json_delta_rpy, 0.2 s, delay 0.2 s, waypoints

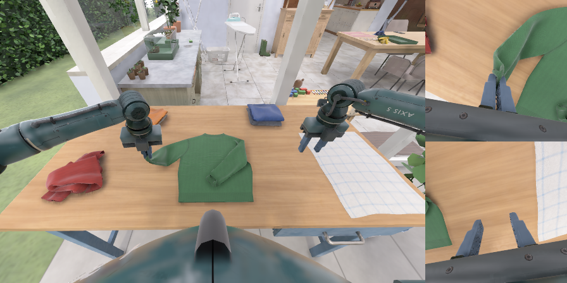R 485 -339 962, 1 0 -100, 1 -100 0, 46. L 471 229 943, 6 14 -99, 24 -96 -12, 4. Base. Head 0 45. Camera 111 0 1365, 71 0 -70, 0 -100 0

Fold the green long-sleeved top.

{"right": {"position": {"x": 0.1, "y": 0.1, "z": -0.5}}, "left": {"position": {"x": -5.0, "y": -66.7, "z": 18.8}, "rotation": {"roll": 3.8, "pitch": -0.3, "yaw": -11.7}, "grip": 0.03}, "base": {"forward": -0.3, "left": 0.1, "turn_left": 0.0}, "head": {"pan": 0.0, "tilt": 0.9}}
